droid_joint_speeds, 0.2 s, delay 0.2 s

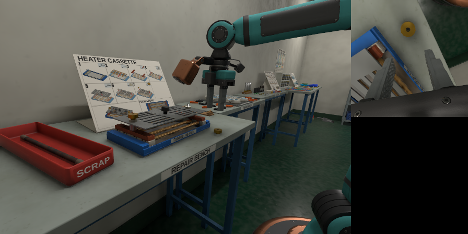R joints -45 -16 116 0 81 -53, 363 302 105, 0 1 -100, -99 -14 0, 44. Camera -136 673 217, 89 -39 -25, -40 -92 3

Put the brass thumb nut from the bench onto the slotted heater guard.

[0.02, 0.00, 0.04, 0.01, -0.06, -0.12, 0.60]
